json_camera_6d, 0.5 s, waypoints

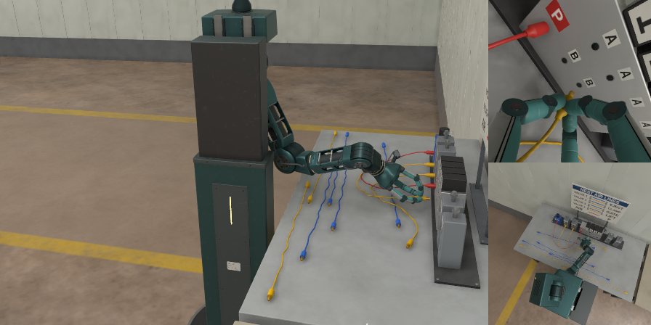R 556 102 1729, 85 53 -3, -2 -3 -100, 5, tips 0 -15 151, 3 2 146, -13 7 152. Base. Camera 874, -4 -91 -40
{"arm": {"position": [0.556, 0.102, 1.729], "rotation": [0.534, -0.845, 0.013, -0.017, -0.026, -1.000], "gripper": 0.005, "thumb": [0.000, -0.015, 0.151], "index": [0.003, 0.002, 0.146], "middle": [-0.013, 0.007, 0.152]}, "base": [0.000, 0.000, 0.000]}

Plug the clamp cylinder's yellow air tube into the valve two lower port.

{"arm": {"position": [0.569, 0.103, 1.724], "rotation": [0.506, -0.862, -0.003, -0.073, -0.039, -0.997], "gripper": 0.000, "thumb": [-0.001, -0.002, 0.145], "index": [-0.003, -0.003, 0.142], "middle": [0.002, -0.008, 0.141]}, "base": [0.000, 0.000, 0.000]}
